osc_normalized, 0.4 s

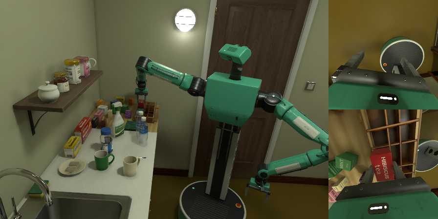R -63 -786 1023, 0 0 -100, -43 90 0, 53. L 289 299 740, 0 0 -100, 0 -100 0, 110. Base. Camera 1565 221 1804, -83 -39 -41, -45 89 6

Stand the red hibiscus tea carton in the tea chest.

[-0.002, 0.004, -0.082, 0.000, 0.000, 0.000, 0.18, 0.000, 0.000, 0.000, 0.000, 0.000, 0.000, -1.00, 0.000, 0.000, 0.000]
